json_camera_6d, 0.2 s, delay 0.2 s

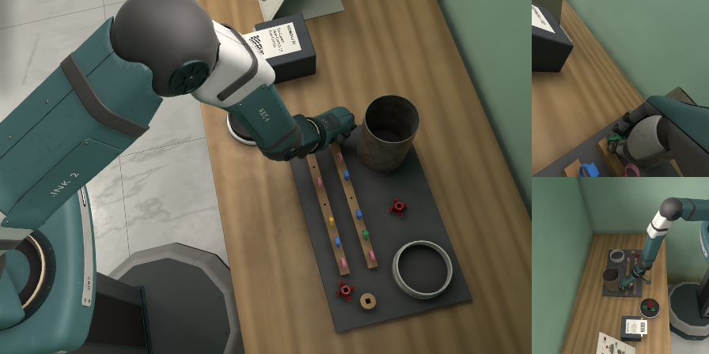R 142 -80 987, 17 29 94, 82 -58 3, 0, tips 15 43 124, 24 54 125, 6 55 125. Base. Camera 945, -8 -36 -93
{"arm": {"position": [0.142, -0.080, 0.987], "rotation": [-0.552, -0.762, 0.338, 0.816, -0.577, 0.031], "gripper": 0.000, "thumb": [0.015, 0.043, 0.124], "index": [0.024, 0.054, 0.125], "middle": [0.006, 0.055, 0.125]}, "base": [0.000, 0.000, 0.000]}

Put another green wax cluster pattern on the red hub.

{"arm": {"position": [0.141, -0.081, 0.986], "rotation": [-0.626, -0.669, 0.401, 0.749, -0.659, 0.069], "gripper": 0.000, "thumb": [0.016, 0.050, 0.122], "index": [0.023, 0.049, 0.124], "middle": [0.006, 0.049, 0.123]}, "base": [0.000, 0.000, 0.001]}
